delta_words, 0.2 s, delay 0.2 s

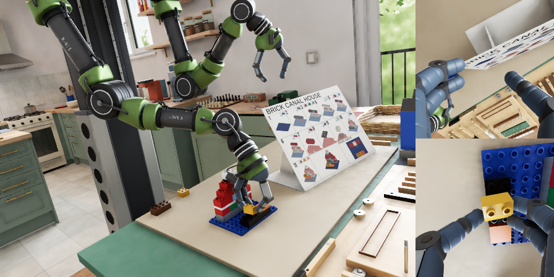R 64 401 731, -3 100 3, -67 -5 74, 26, tips 0 -8 143, 12 36 146, -12 33 146. L 208 92 1039, 0 100 0, 100 0 4, 46, tips 0 32 146, 12 -30 146, -12 -31 147. Base. Camera 467, -4 25 97, 99 17 0

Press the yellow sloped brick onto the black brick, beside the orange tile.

R left 6 down 5 near 1 tipaway 3 cw 2 tipleft 2 close 15t500503499i500494499m500499500 L right 0t500500500i500500500m500500500 B500500500
